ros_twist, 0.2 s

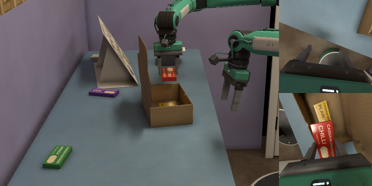R 644 -80 153, -1 0 -100, 99 -16 -1, 55. L 515 278 151, 17 0 -98, -1 -100 0, 86. Base. Camera 1005 1595 727, -13 -92 -36, -99 16 -4

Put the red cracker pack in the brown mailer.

right_twist: {linear: {x: 0.052, y: 0.204, z: -0.034}, angular: {x: -0.01, y: -0.04, z: 0.38}}
right_gripper: {position: 0.053}
left_twist: {linear: {x: 0.000, y: 0.002, z: -0.001}, angular: {x: 0.00, y: 0.00, z: 0.00}}
left_gripper: {position: 0.086}
cmd_vel: {linear: {x: 0.000, y: 0.000}, angular: {z: 0.00}}
